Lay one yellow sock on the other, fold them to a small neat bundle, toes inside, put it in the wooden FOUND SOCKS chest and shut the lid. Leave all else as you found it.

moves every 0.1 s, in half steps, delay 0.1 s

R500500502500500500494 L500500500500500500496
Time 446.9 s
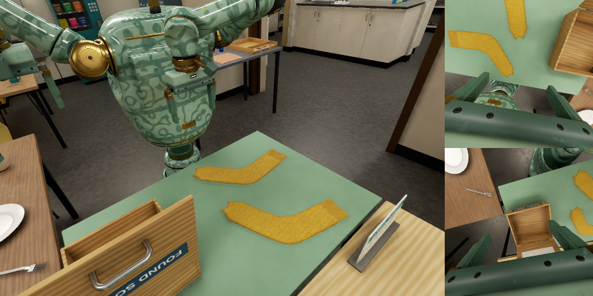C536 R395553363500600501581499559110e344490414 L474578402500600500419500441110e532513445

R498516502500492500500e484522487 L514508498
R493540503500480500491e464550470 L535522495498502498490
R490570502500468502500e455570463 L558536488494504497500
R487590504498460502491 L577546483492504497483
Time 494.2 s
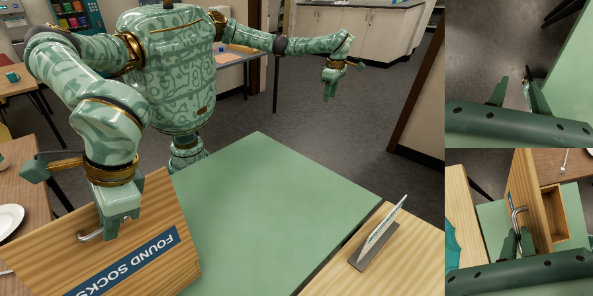C536 R443585315467594490442488580010e410521372 L602610479500600500428500431040e562570538

R431516583493500493500e360516520
R431526581493500493500e367548523
R434536575491498493500
R437546572491498495500
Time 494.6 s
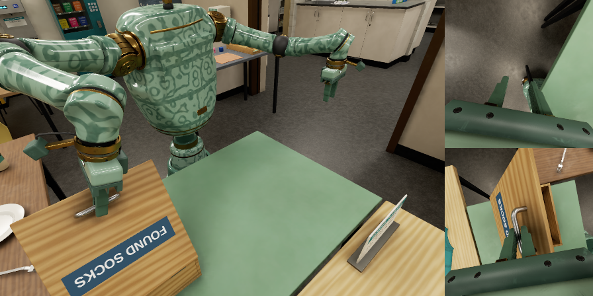C536 R431591332474595484440497580010e382529376 L602610479500600500428500431040e562570538

R439558568494498497500
R442566562
R447576557e455622544
R450584551
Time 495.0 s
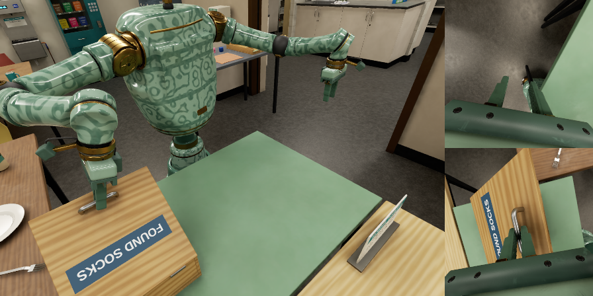C536 R421605345477595481440501580010e367557385 L602610479500600500428500431040e562570538

R458586540
R463582531
R470568522
R478556515501500504500
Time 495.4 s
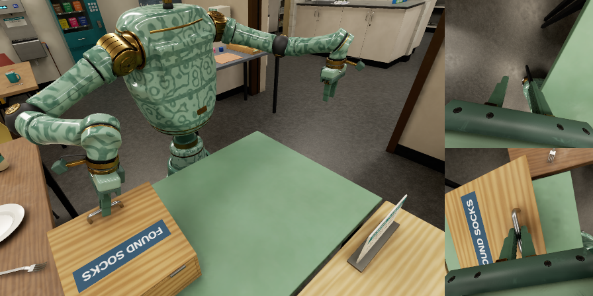C536 R415621353477595481439502579010e362572394 L602610479500600500428500431040e562570538

R480544509e499532520
R483536506
R486530502
R488526502501500504526
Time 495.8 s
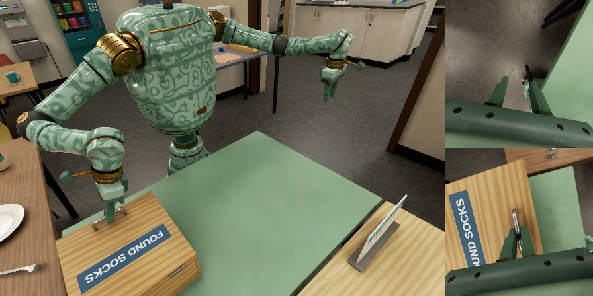C536 R414629354477595481439501579010e362578398 L602610479500600500428500431040e562570538

R488516500
hold
hold
R498494500
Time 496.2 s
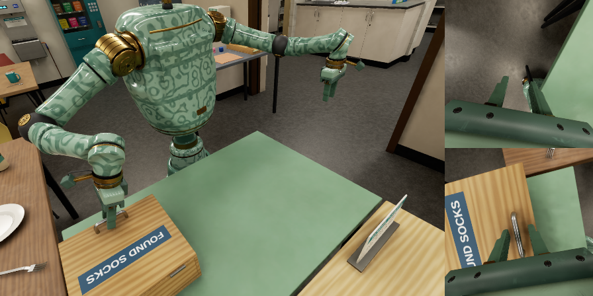C536 R412631354475595481439500579036e362579398 L601610479500600500427500431040e562570538

R498470500
R500442500
R500414500
R500400502
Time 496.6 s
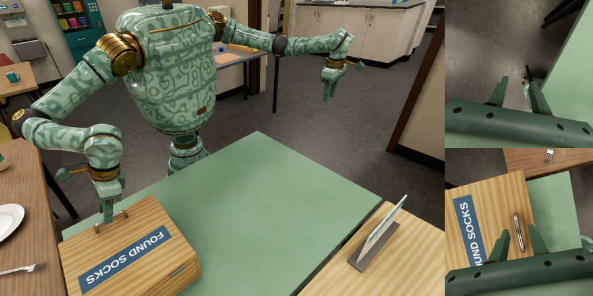C536 R412621354475595481439500579036e361571395 L601610479500600500428500431040e562570538

R500410502
R500432500
R500464500500500500500
hold
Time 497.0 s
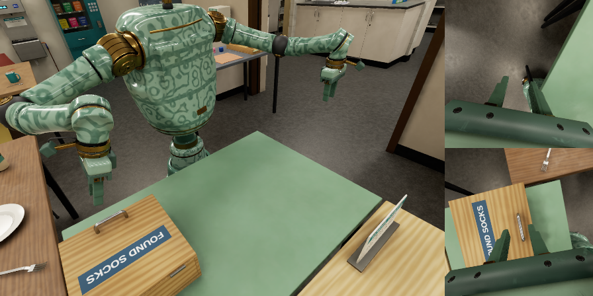C536 R413607354475595481439500579036e360563393 L601610479500600500428500431040e562570538

hold
hold
hold
hold
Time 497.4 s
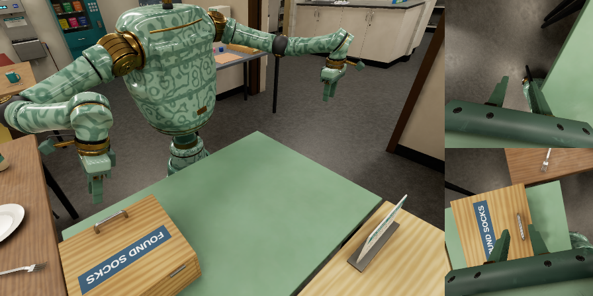C536 R413606354475595481439500579036e360563393 L601610479500600500428500431040e562570538

hold
hold
hold
hold
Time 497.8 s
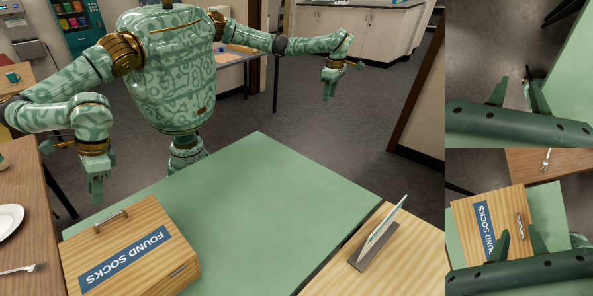C536 R413607354475595481439500579036e360563393 L601610479500600500428500431040e562570538

done
